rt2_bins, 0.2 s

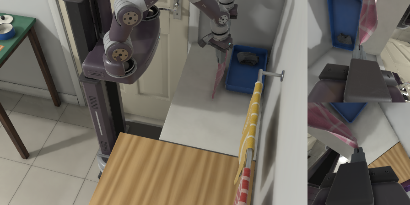R 445 -6 1055, 13 0 -99, 81 -58 10, 2. L 442 208 1055, 13 0 -99, -99 0 -13, 2. Base. Camera 504 -1157 2070, -20 63 -75, 96 26 -4

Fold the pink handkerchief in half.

0 128 128 128 128 128 128 240 128 128 128 128 128 128 255 128 128 128
